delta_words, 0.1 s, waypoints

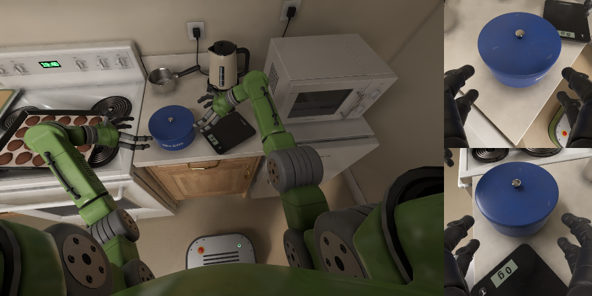R -85 552 489, -76 64 7, 9 0 100, 112, tips 18 -64 146, 18 64 147, -18 64 147, -18 -64 147. L -320 553 403, 54 65 54, 70 0 -71, 112, tips 18 64 147, 18 -64 147, -18 -64 147, -18 64 147. Camera 693, 0 86 52, 100 0 0

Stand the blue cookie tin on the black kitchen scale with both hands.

R left 7 down 44 near 1 tipaway 1 close 1t500500500i500500500m500500500r500500500 L right 8 down 44 away 3 ccw 1 close 1t500500500i500500500m500500500r500500500
